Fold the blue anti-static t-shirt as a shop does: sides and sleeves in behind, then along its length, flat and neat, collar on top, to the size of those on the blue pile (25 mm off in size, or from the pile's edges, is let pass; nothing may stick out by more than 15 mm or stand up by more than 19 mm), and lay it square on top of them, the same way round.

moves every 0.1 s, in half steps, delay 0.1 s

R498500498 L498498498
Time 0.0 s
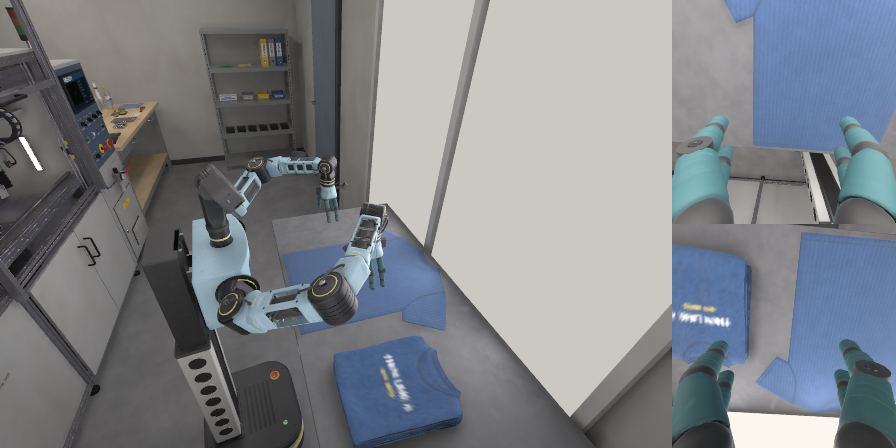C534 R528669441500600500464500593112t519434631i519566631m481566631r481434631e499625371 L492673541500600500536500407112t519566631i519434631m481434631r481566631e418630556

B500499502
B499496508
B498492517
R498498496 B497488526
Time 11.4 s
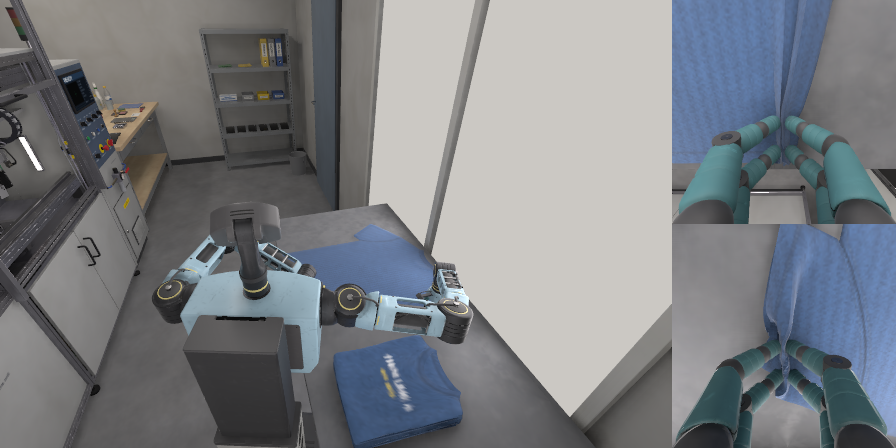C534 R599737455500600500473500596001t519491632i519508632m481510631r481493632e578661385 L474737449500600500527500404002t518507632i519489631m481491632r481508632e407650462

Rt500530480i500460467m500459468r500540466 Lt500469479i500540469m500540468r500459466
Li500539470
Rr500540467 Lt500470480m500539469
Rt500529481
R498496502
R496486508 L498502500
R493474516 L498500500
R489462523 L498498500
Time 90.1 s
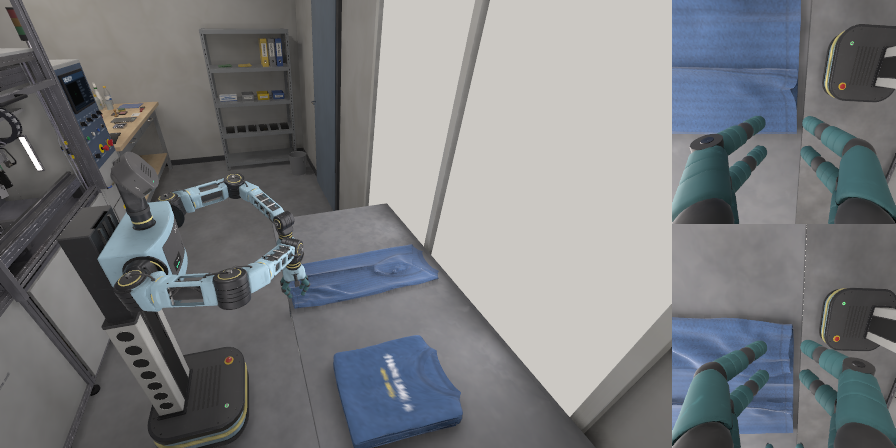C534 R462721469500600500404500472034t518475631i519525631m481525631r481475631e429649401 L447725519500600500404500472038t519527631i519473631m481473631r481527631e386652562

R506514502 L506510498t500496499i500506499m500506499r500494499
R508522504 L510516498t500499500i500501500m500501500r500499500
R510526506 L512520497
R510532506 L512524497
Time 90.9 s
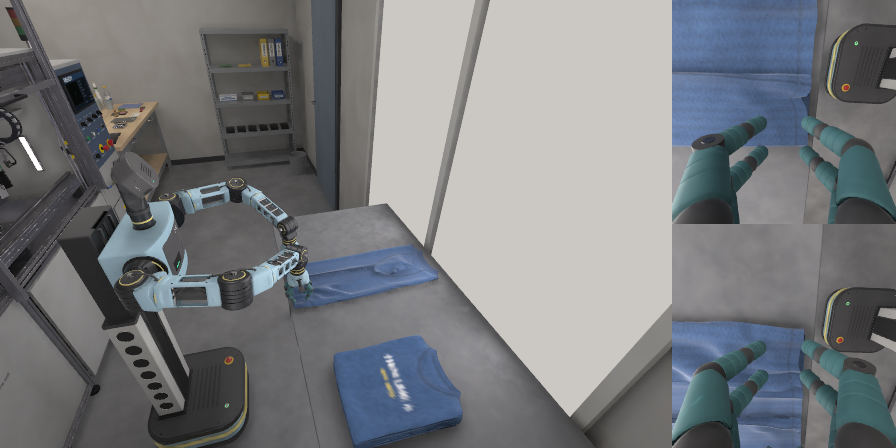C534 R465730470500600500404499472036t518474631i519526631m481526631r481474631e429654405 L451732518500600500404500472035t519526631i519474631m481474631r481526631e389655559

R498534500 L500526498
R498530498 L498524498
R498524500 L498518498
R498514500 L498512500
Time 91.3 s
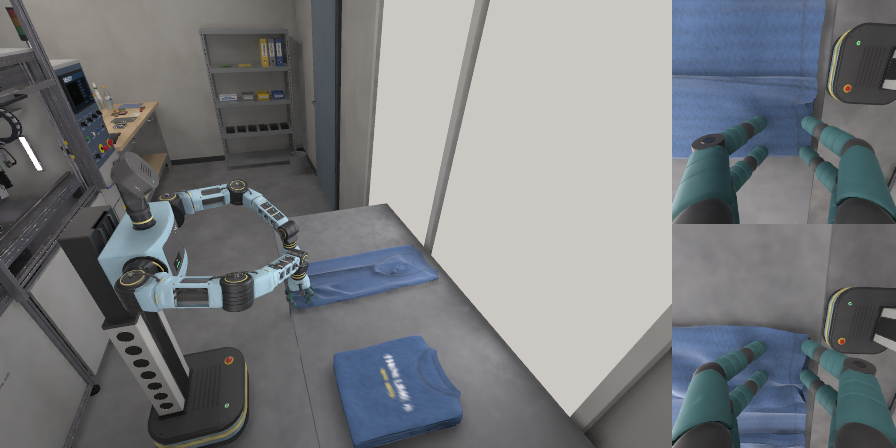C534 R465736470500600500404499472036t518474631i519526631m481526631r481474631e429657406 L451737518500600500404500472035t519526631i519474631m481474631r481526631e390658558

R498506500
L498506500
hold
Rt501500500
Rt501505500i500495500m500495500r500505500 Lt500496500i500504500m500505500r500496500
hold
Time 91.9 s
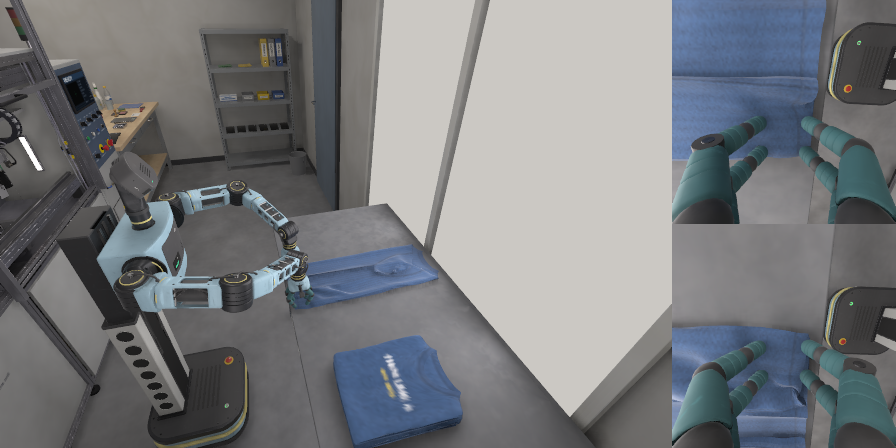C534 R465737470500600500404500472036t518474631i519526631m481526631r481474631e429658407 L451737517500600500404500472035t519526631i519474631m481474631r481525631e390658557

R500504500m500495500 Lt500496500i500505500
Rt500504500i500496500m500495500r500505500 Lt500496500i500505500m500505500r500496500
Rt499504500i500496500m500495500r500505500 Lt500496500m500505500
Rt499504500i500496500m500495500 Lt500496500i500505500m500505500r500496500
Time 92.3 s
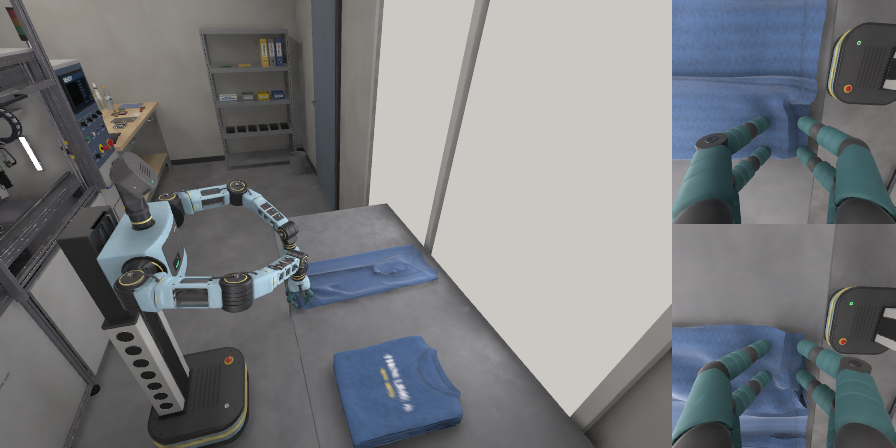C534 R465737470500600500404500472026t519479631i519521631m481521631r481478631e429658407 L451737517500600500404500472027t519521631i519478631m481478631r481522630e390658557

Rt500504500i500496500m500495500r500505500 Lt500496500i500505500m500505500r500497501
R498504498t500504500i500496500m500495500r500505500 Lt500496500i500505500m500505500r500497501
Rt500505500i500496500m500495500 Lt500496501i500505500m500505500r500496501
Rt500504500i500501500m500495500r500505500 Lt500496500i500505500m500505500r500496500
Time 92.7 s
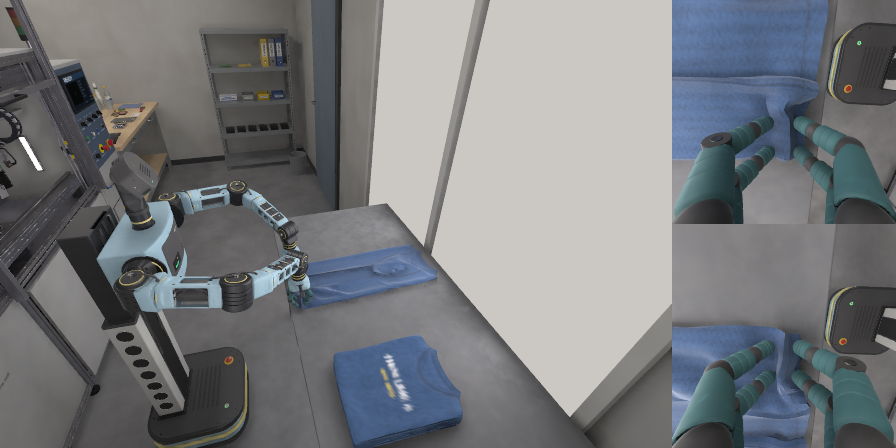C534 R465737470500600500404500472017t519484631i519517631m481516631r481483631e429658407 L451737517500600500404500472019t519517631i519482631m481483631r481519631e390658557

Rt500505500m500495500r500505500 Lt500495500i500506500m500506500r500495500
Rt500505500m500495500r500505500 Lt500495500i500506500m500506500r500495500
Rt500505500m500495500r500506500 Lt500495500i500507499m500506499r500495500
Rt500505500m500494500r500506500 Lt500495500i500507499m500506499r500495500
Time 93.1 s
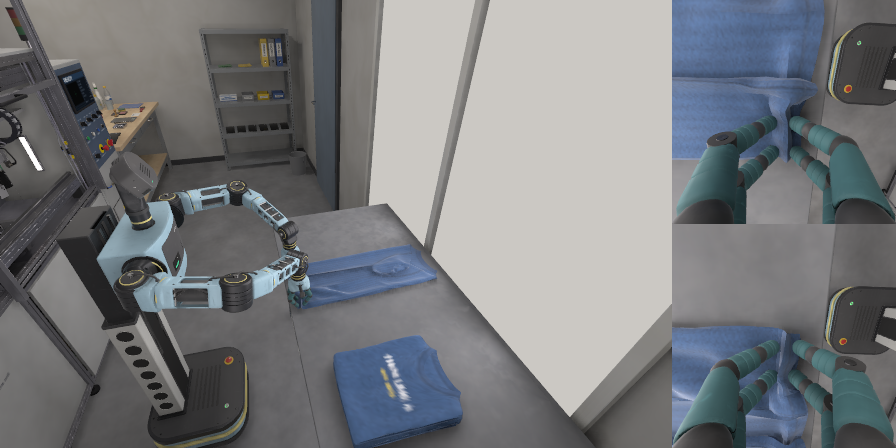C534 R465737470500600500404500472012t519489631i519517631m481512631r481486632e429658407 L451737517500600500404500472011t519513631i519485632m481488632r481514631e390658557

Rt500506499m500493499r500502499 Lt500494499i500507499m500506499r500495500
Rt500506500i500501501m500498499 Lt500499499i500507499m500506499r500495500
Rt500506500 L500508502i500503499m500506499r500495500
Rt500506500 Lt500498499i500504498m500503499r500498499
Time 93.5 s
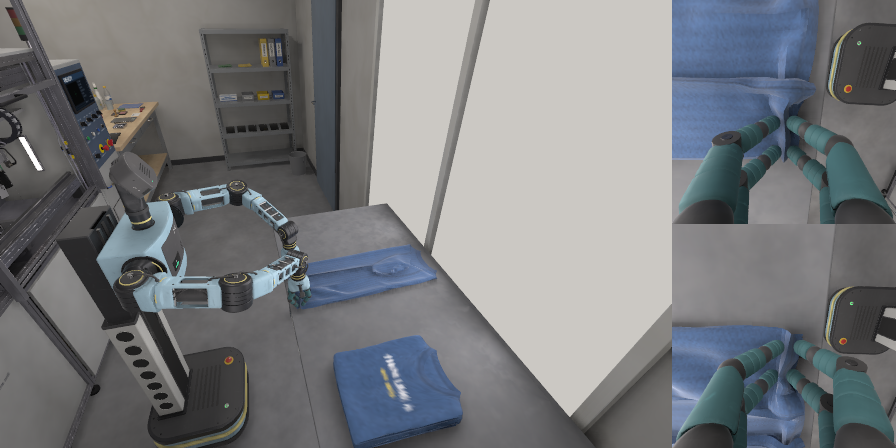C534 R465737470500600500404500472009t519493632i519518631m481510632r481486632e429658407 L451737517500600500404500472006t519510632i519489632m481490632r481511632e390658557

Rt500507496i500490497m500488495r500511496 Lt500487495i500519491m500518491r500483492
Rt500517490i500473488m500472485r500527487 Lt500477488i500533479m500532479r500468480
Rt500525482i500460476m500461472r500537475 Lt500471482i500540469m500540468r500461470
Rt500526481i500459473m500459468r500539471 Lt500472482
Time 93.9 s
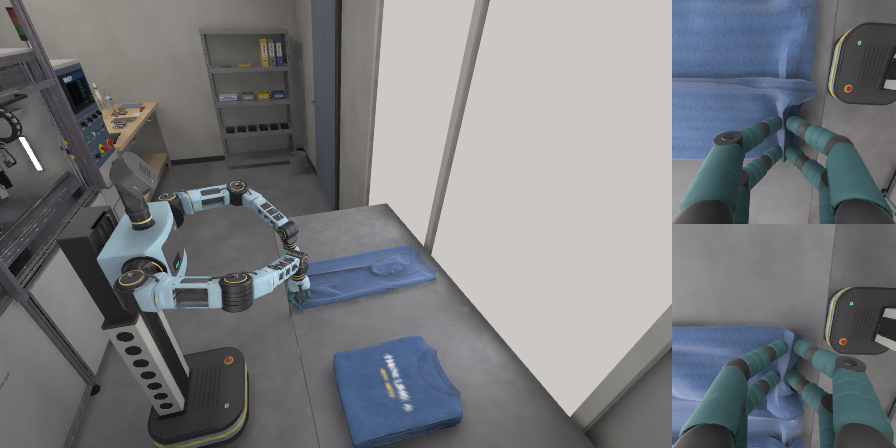C534 R465737470500600500404500472003t519497631i519517631m481509631r481489631e429658407 L451737518500600500404500472002t519509631i519491631m481492631r481509631e390658557

Ri500460473
hold
L500506500
R500504500
hold
L500506502
R502506500
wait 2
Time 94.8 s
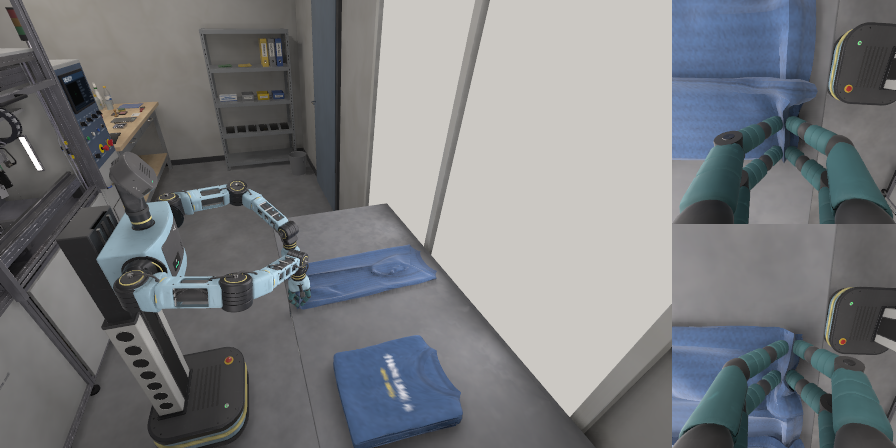C534 R465737470500600500404500472002t519498630i519516631m481508631r481490630e429659407 L451737518500600500404500472001t519509630i519492631m481492631r481509631e390658557

L502506502
hold
hold
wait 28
R500494496 L498496500
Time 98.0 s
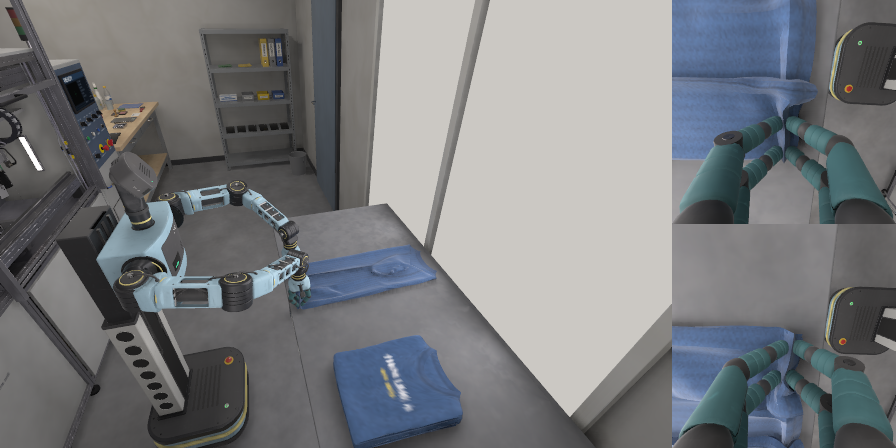C534 R465737471500600500404500472002t519498630i519516631m481508631r481490630e429659408 L451737518500600500404500472001t519509631i519492631m481492631r481509631e390658557

R498482494 L496484500
R494470492e501478488 L492472498
R490462491e501474482 L488460497
R483458489e499474482 L484456497
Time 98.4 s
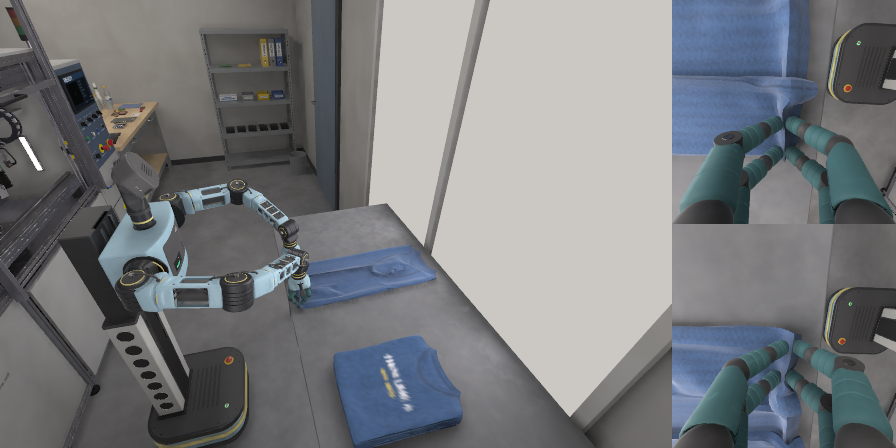C534 R465734470500600500404500472002t519498630i519516631m481508631r481490630e429657406 L451734518500600500404500472001t519509630i519492631m481492631r481509631e390657558

R481456489e499476482 L482456497
R477456489 L478456495
R473458489 L474458493
R465458490 L466458492
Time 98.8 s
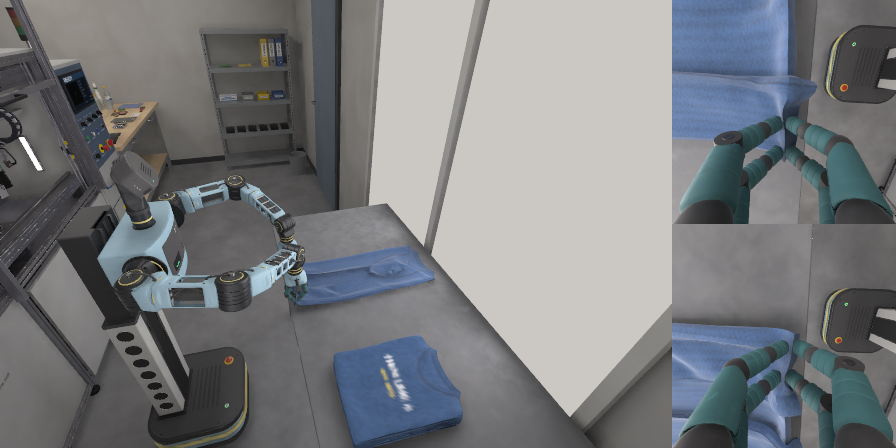C534 R462727468500600500404500472002t519498630i519516631m481508631r481490630e429652402 L448726517501600500404501472001t519509630i519492631m481492631r481509631e388653560

R459456488 L459458488
R453456486 L453456486e483472517
R451456486 L449456484
R447458485e493474472 L447458485
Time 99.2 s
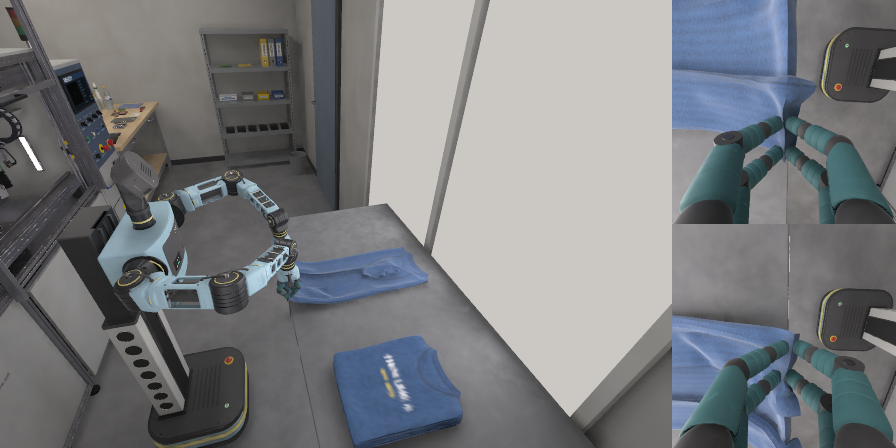C534 R455719466500600500404500472002t519498630i519516631m481508631r481490630e428648397 L441719515501600500404501472001t519509630i519492631m481492631r481509631e385649564

R445458483e491470472 L445458483
R445458483 L443460483
R445458483 L443460485
R445458485 L445458485
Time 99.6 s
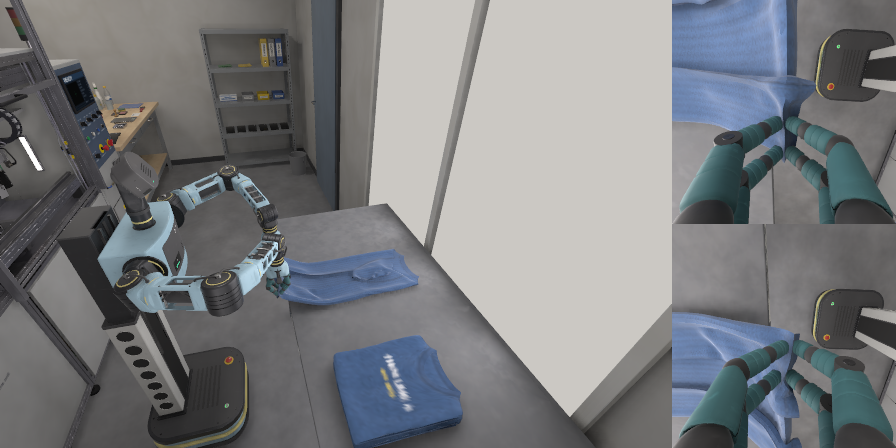C534 R446712463500600500404500472002t519498630i519516631m481508631r481490630e427643391 L432712512501600500404501472001t519509630i519492631m481492631r481509631e381644567

R445460485 L445458485
R445460485 L445460485
R445460485 L445462485
R447462483 L447462483
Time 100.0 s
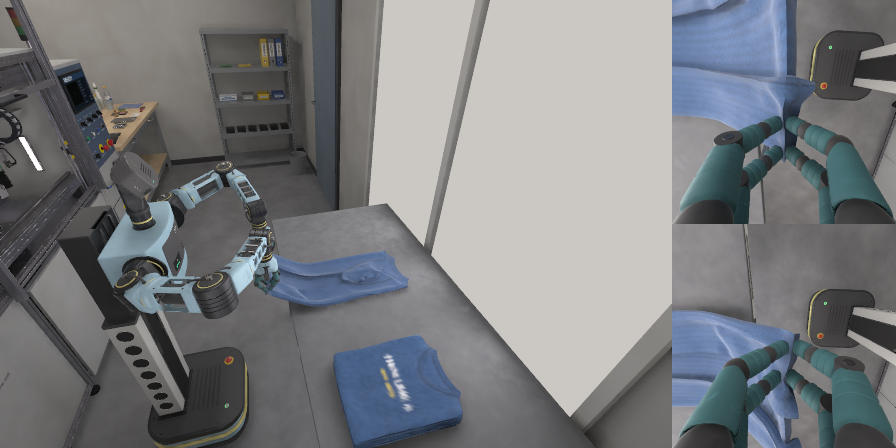C534 R437705461500600500404500472002t519498630i519516631m481508631r481490630e425639386 L423705510501600500404501472001t519509630i519492631m481492631r481509631e377641570

R447464485 L447464485
R447466485e489480483 L449466484
R449466484e487476485 L447468485
R449468486 L449468486
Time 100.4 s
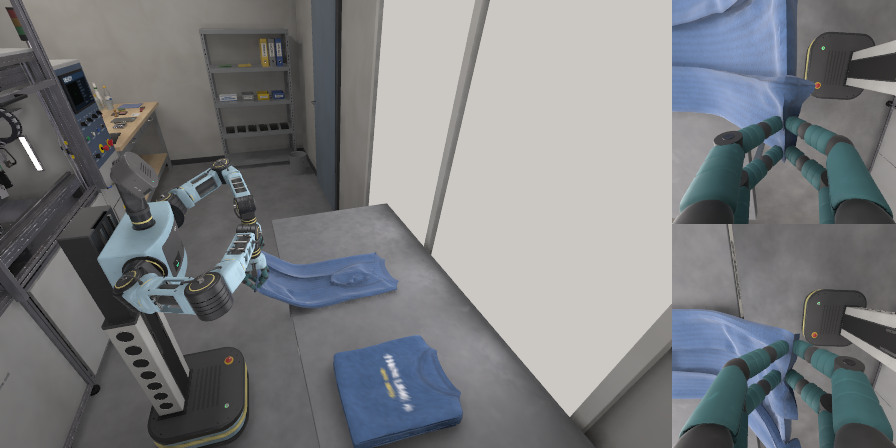C534 R428698458500600500404500472002t519498630i519516631m481508631r481490630e423636382 L414698507501600500404501472001t519509630i519492631m481492631r481509631e374639572

R451470486 L451470486e486480503
R453472486 L453472486
R457476486 L455474486
R459476488 L459478488
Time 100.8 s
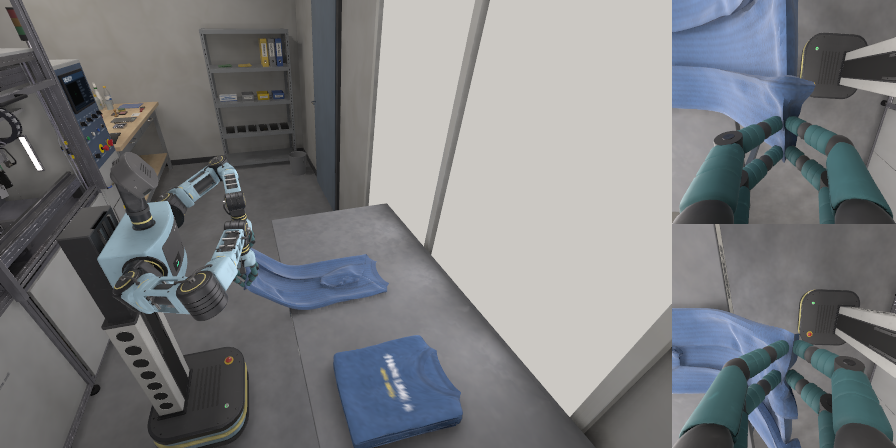C534 R419693456500600500404500472002t519498630i519516631m481508631r481490630e421633380 L405693505501600500404501472001t519509630i519492631m481492631r481509631e371635573

R461478488 L461480490
R463482490 L465482490
R470484491 L470484491
R480490493 L480490493
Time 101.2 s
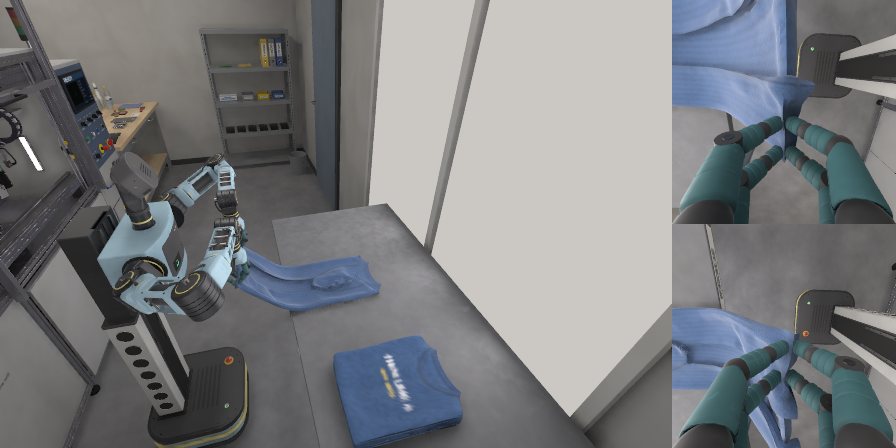C534 R413690454500600500404500472002t519498630i519516631m481508631r481490630e419631378 L399690503501600500404501472001t519509630i519492631m481492631r481509631e370633573

hold
L494498498
hold
hold
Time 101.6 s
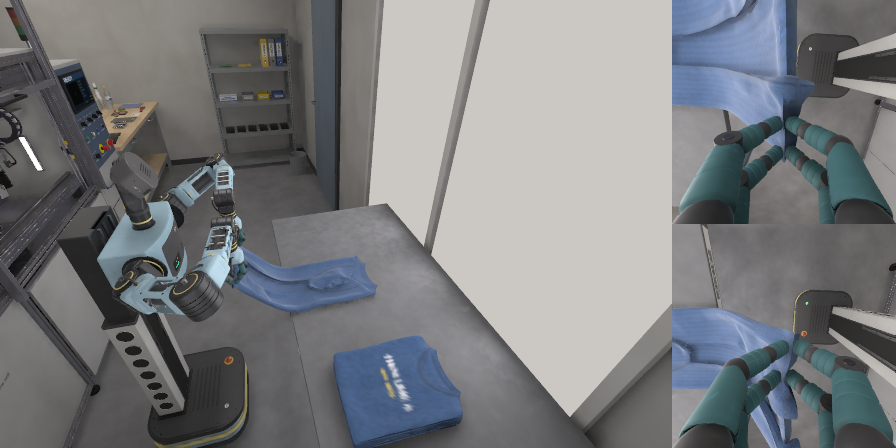C534 R411689453500600500404500472002t519498630i519516631m481508631r481490630e419631377 L397689502500600500404500472001t519509630i519492631m481492631r481509631e369633573

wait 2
L500498498
hold
L498498498
hold
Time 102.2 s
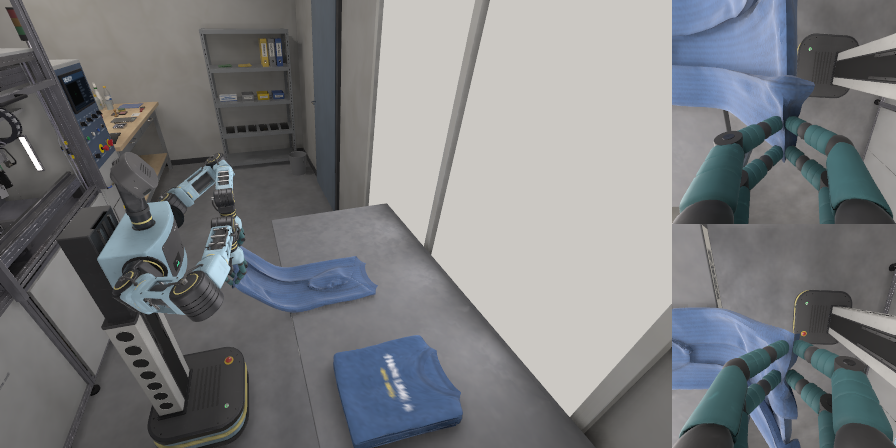C534 R411689453500600500404500472002t519498630i519516631m481508631r481490630e419631377 L397689502500600500404500472001t519509630i519492631m481492631r481509631e369633573

hold
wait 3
R496492498 L496492498
R494486498 L494486496
R492478496 L492480496
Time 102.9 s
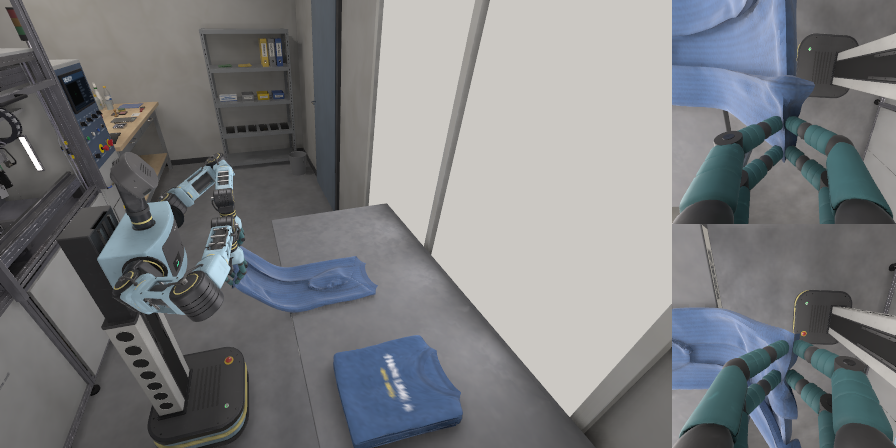C534 R411689453500600500404500472002t519498630i519516631m481508631r481490630e419631377 L397689502500600500404500472001t519509630i519492631m481492631r481509631e369633573

R490476496 L492476496
R490472494 L490472494
R488470495e492484496 L490468494
R488468495 L488468495
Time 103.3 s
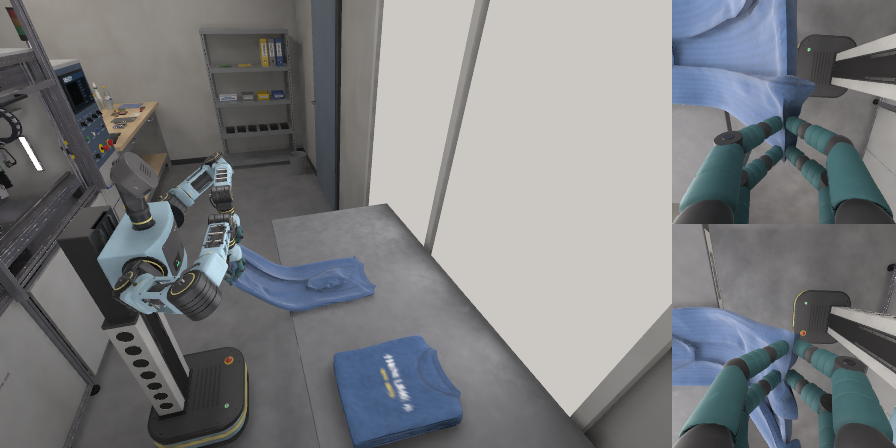C534 R410685453500600500404500472002t519498630i519516631m481508631r481490630e418629377 L396685502500600500404500472001t519509630i519492631m481492631r481509631e369631573

R488468495 L488468495
R490468494 L488468495
R490468494 L490468494
R490470494 L490470494
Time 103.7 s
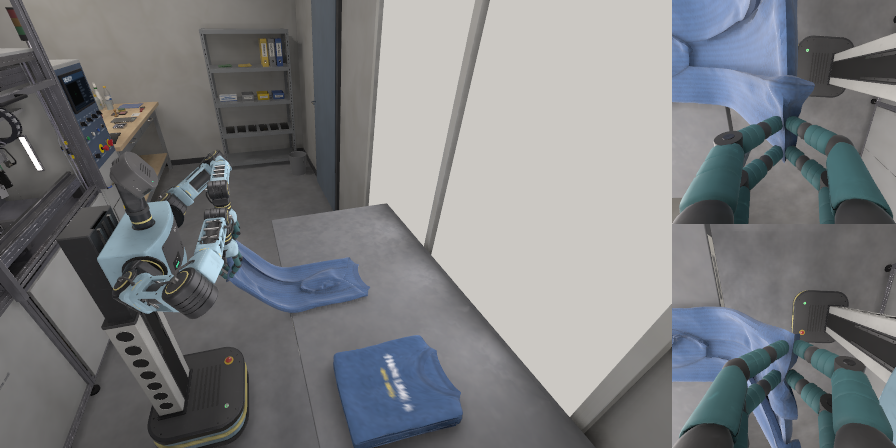C534 R408679452500600500404500472002t519498630i519516631m481508631r481490630e416627376 L394679501500600500404501472001t519509630i519492631m481492631r481509631e368629572

R490472496 L490472496
R490474496 L490476496e494486496
R492478496 L492478496
hold
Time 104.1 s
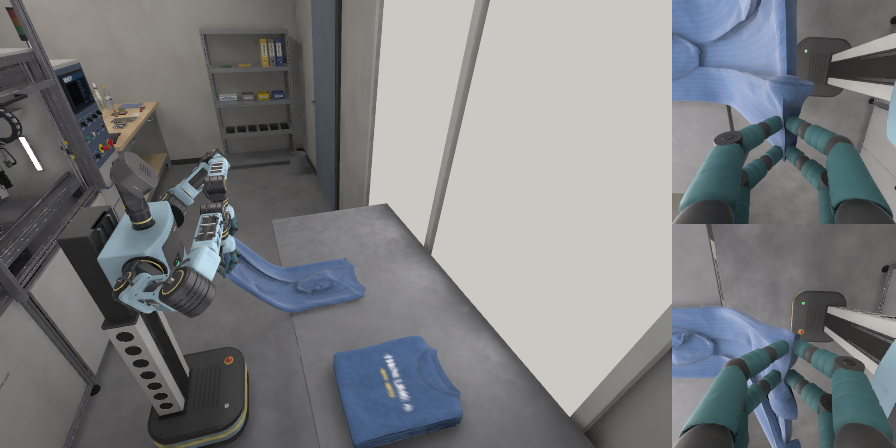C534 R407674451500600500404500472002t519498630i519516631m481508631r481490630e415625376 L393674500500600500404500472001t519509630i519492631m481492631r481509631e367626571

hold
hold
hold
hold
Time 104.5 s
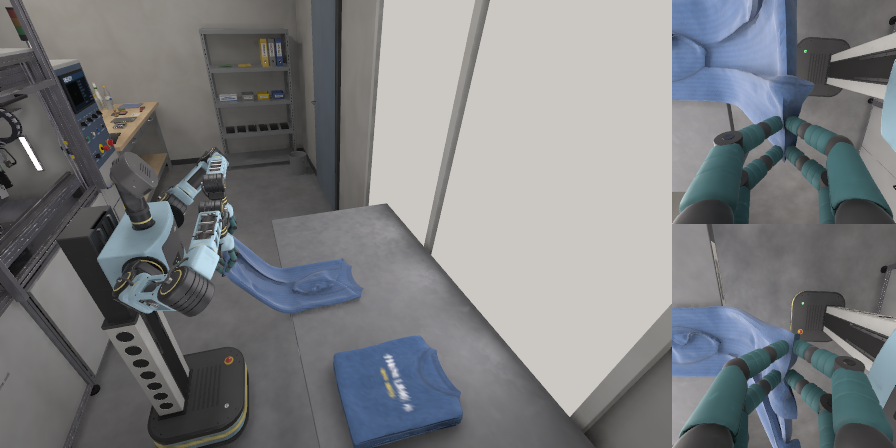C534 R407672451500600500404500472002t519498630i519516631m481508631r481490630e415625375 L393673500500600500404500472001t519509630i519492631m481492631r481509631e367625571

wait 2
B506500500
B516500500
B528500500
B538500500
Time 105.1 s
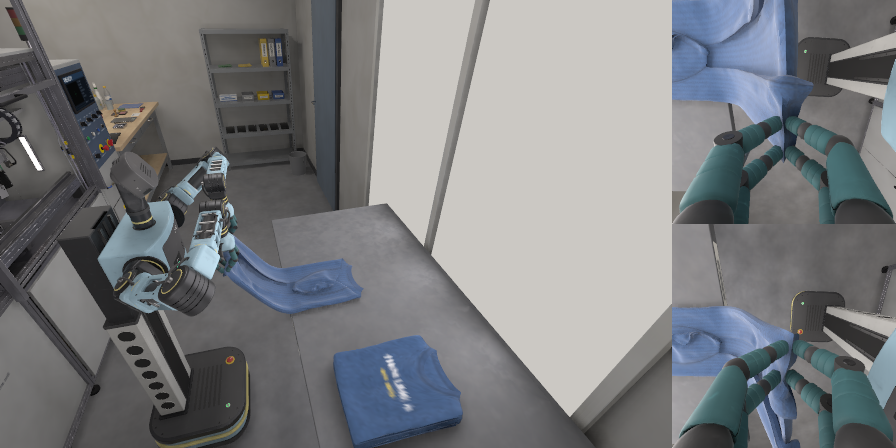C534 R408672451500600500404500472002t519498630i519516631m481508631r481490630e418625376 L394672500501600500404501472001t519509630i519492631m481492631r481509631e370625572

B545500500
B550500501
B552500501
B551500500
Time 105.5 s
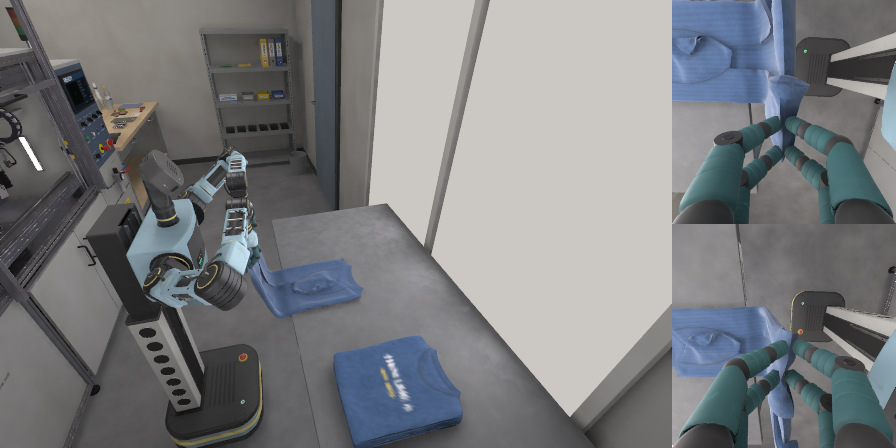C534 R428673456499600500404499472002t519498630i519516631m481508631r481490630e436625381 L414673505500600500404500472001t519509630i519492631m481492631r481509631e388625576

B547500500
B541500500
B533500500
B522500500
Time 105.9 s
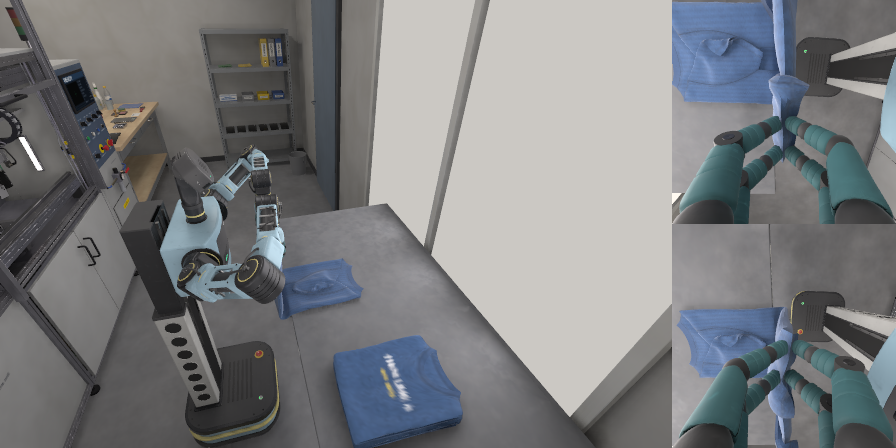C534 R448673461499600500404499472002t519498630i519516631m481508631r481490630e456625386 L434673510500600500404500472001t519509630i519492631m481492631r481509631e408625581

B511500500
hold
hold
hold
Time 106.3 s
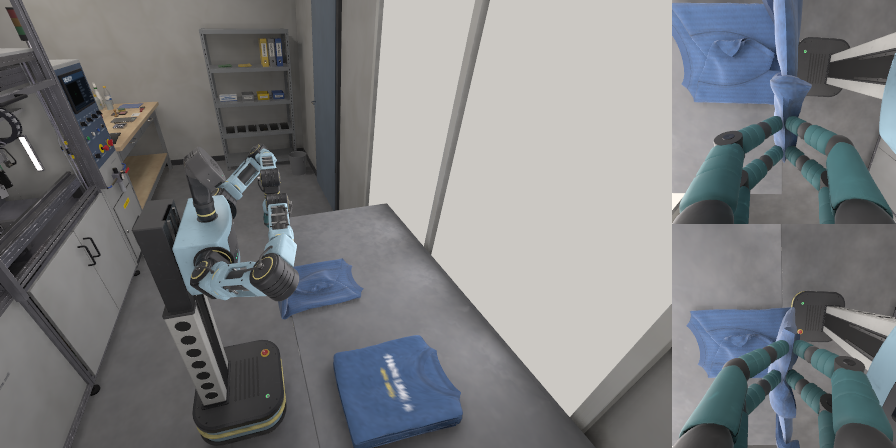C534 R454673463500600500404499472002t519498630i519516631m481508631r481490630e462625387 L440673511500600500404500472001t519509630i519492631m481492631r481509631e414625583

hold
hold
hold
hold
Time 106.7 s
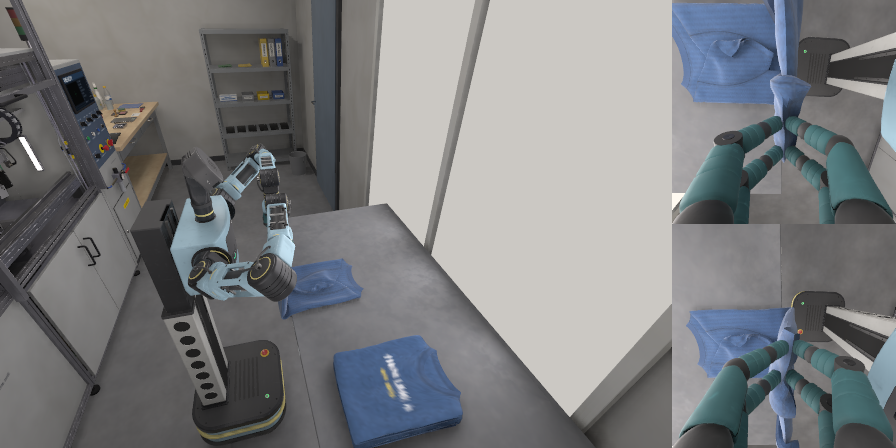C534 R454673463499600500404499472002t519498630i519516631m481508631r481490630e462625387 L440673511500600500404500472001t519509630i519492631m481492631r481509631e414625583

hold
hold
hold
hold
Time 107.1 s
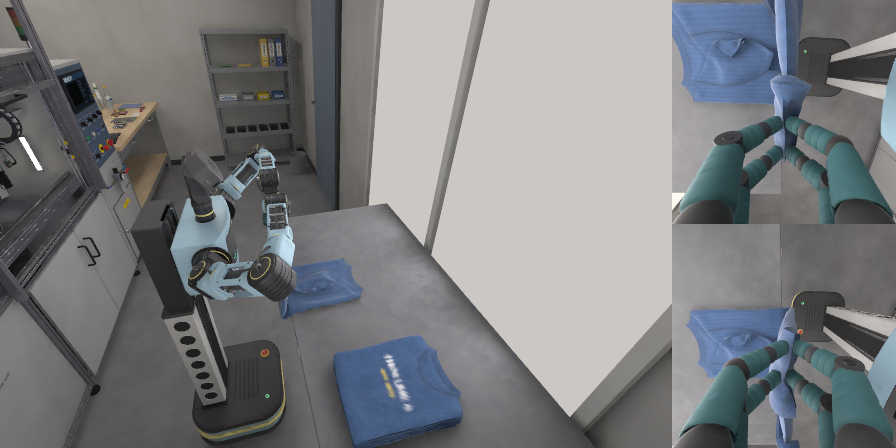C534 R454672463500600500404500472002t519498630i519516631m481508631r481490630e462625387 L439672511500600500404500472001t519509630i519492631m481492631r481509631e414625583

hold
hold
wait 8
R508504502 L508504502
R518510505 L518510505
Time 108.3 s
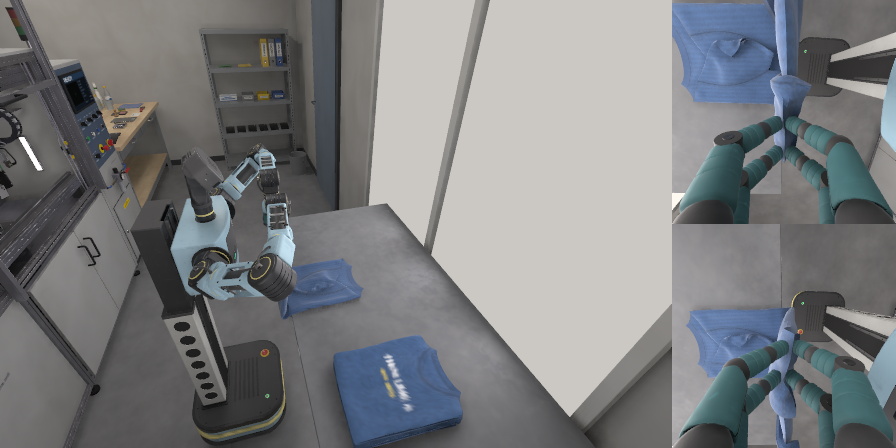C534 R454673463500600500404500472002t519498630i519516631m481508631r481490630e462625387 L440673511500600500404500472001t519509630i519492631m481492631r481509631e414625583

R528516509 L528516507
R533520510 L534518508
R537522510 L537522510
R539524510 L539524510
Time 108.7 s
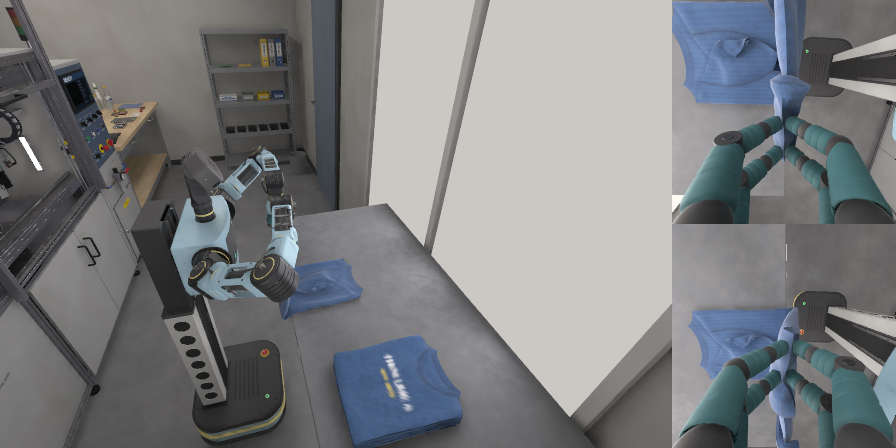C534 R458675464499600500404499472002t519498630i519516631m481508631r481490630e464627388 L444675512500600500404500472001t519509630i519492631m481492631r481509631e416627583

R541526510 L541526510
R543528512 L543528512
R545530512e511512513 L545532512500502500500
R545534514e511510513 L547534514
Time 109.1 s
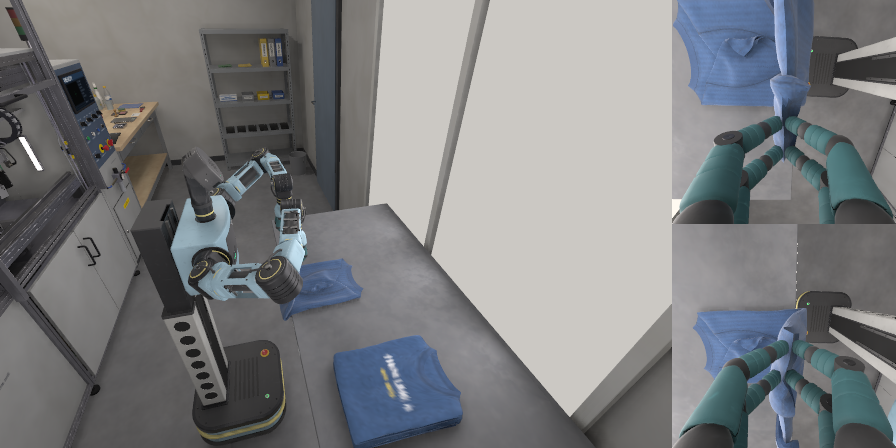C534 R466680466499600500404499472002t519498630i519516631m481508631r481490630e466630390 L451680514500600500404500472001t519509630i519492631m481492631r481509631e418630582

R547536514500500502500 L547536514498500502500
R547540514498500504500 L547538514498500504500
R547542514498500506500 L547544514498500506500
R547546514498500506500 L549546514498500508500e521520489
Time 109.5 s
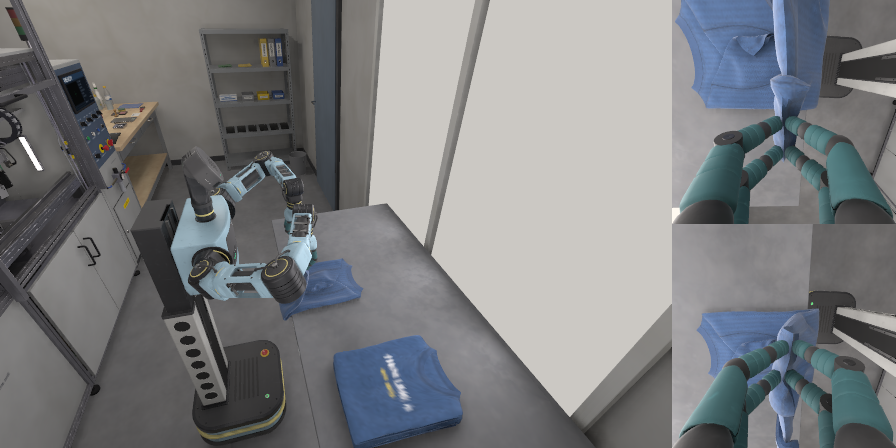C534 R474686468497600499404497472002t519498630i519516631m481508631r481490630e468632393 L460686517498600499404497472001t519509630i519492631m481492631r481509631e421634582

R549548514498502506500 L547548514496500508500e521522489
R549548514498502508500 L547548514496500508500e523522487
R547550514498500508500 L547550514496500506500
R547552514498500508500 L547552514498500506500
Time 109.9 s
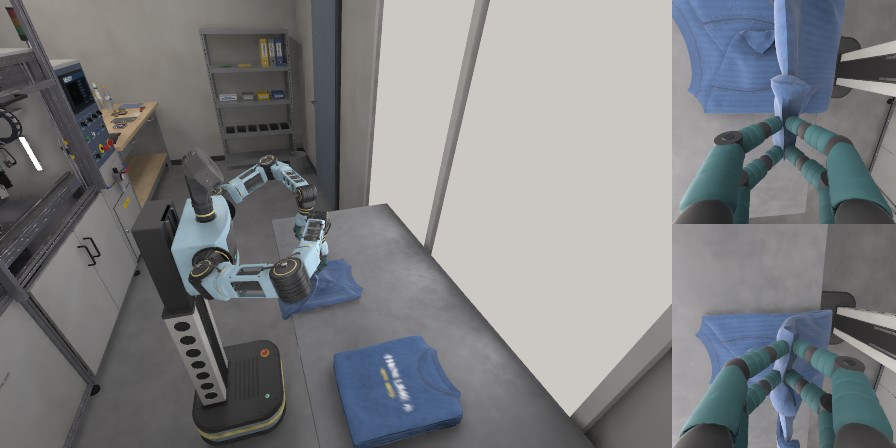C534 R483695471492600497404492472002t519498630i519516631m481508631r481491630e471637397 L469694519492600498404492472001t519509630i519492631m481493631r481509631e425638580

R547552514498500506500 L547552514498500506500m500538470
R547552514498500506500 L547552514498500508500
R545552514498500506500 L547552514496500508500
R545550514498500506500e510524542 L545550514496500506500
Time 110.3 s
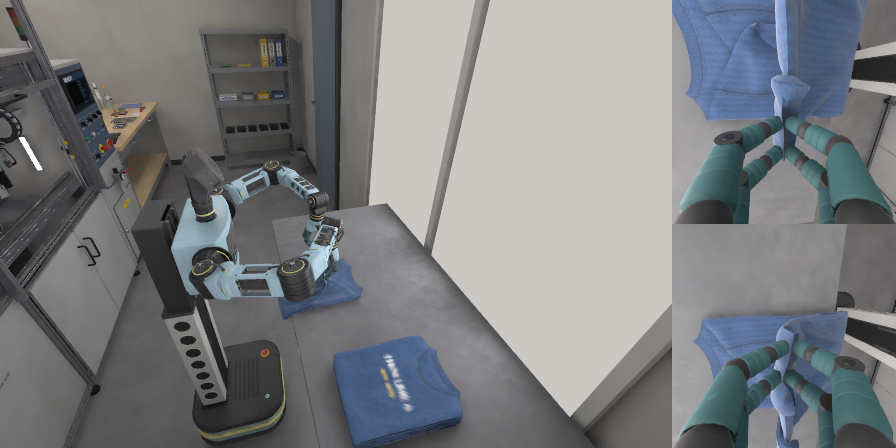C534 R492704473487599496405486472002t519498630i519516631m481508631r481491630e474642403 L477704522487599496405486472001t519509630i519492631m481493631r481509631e430643577

R545548514498502506500 L545548514498500504500
R545548514t500525482 L543548512498500504500
R543546512500500504500 L541546510498500504500
R541546512500500504500 L541546510498500504500
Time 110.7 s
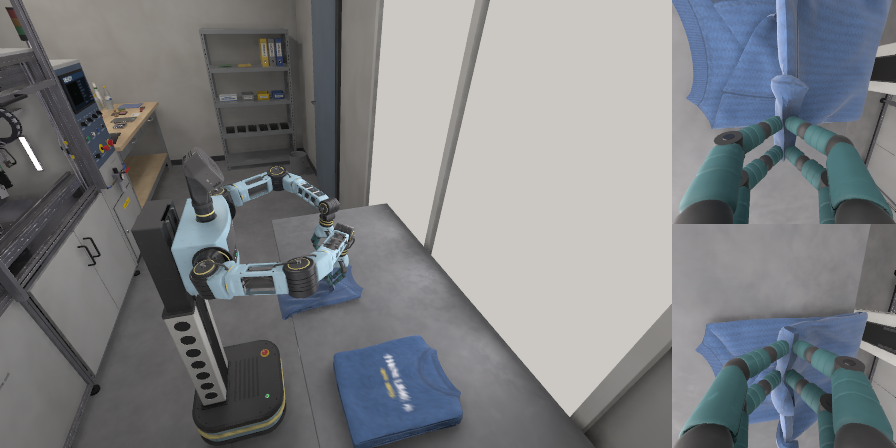C534 R500713476482598494406481473002t519498630i519516631m481508631r481491630e476647411 L486713524482598495406482472001t519509630i519492631m481493631r481509631e434648572

R537544512500500504500 L539544510498500504500
R535542512498500504500 L537542510498500504500
R535540510498500504500 L535540510498500504500
R532538508 L532536508
